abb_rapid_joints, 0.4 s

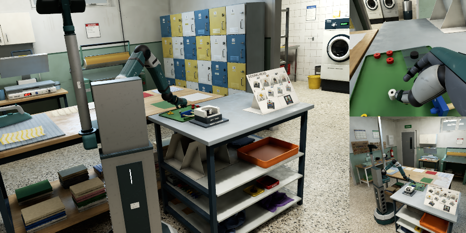R joints 55 40 113 -29 59, 452 -494 62, 70 -10 -71, -14 -99 0, 12, tips 15 27 124, 15 66 126, 6 43 74. Torso joints 641. Base. Camera -1511 136 624, 92 -27 -29, -31 -95 -8
MoveAbsJ [54.9,40.3,113.2,-29.1,58.7], vmax, fine, tool0;
g_MoveTo 12.5;
Set_thumb [15.2,27.4,124.3];
Set_index [15.2,66.2,125.7];
Set_middle [5.8,43.4,74.2];
Set_torso [641.3];
Set_base [0.0,0.0,0.0];

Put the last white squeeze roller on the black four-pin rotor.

MoveAbsJ [53.3,44.3,108.9,-28.9,58.8], vmax, fine, tool0;
g_MoveTo 12.7;
Set_thumb [15.2,26.6,124.7];
Set_index [14.8,66.7,126.0];
Set_middle [5.7,43.5,74.4];
